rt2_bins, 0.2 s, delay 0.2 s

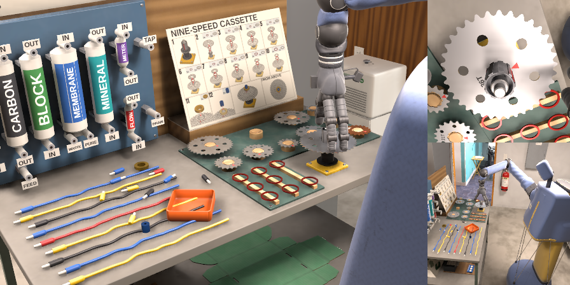R 582 -499 927, 0 0 -100, -75 66 1, 152, tips 0 -90 177, 15 88 178, -15 88 178. Camera -172 675 1521, 65 -64 -41, -72 -69 -5

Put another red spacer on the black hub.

0 140 140 130 128 128 111 46 128 131 128 128 123 128 128 123 128
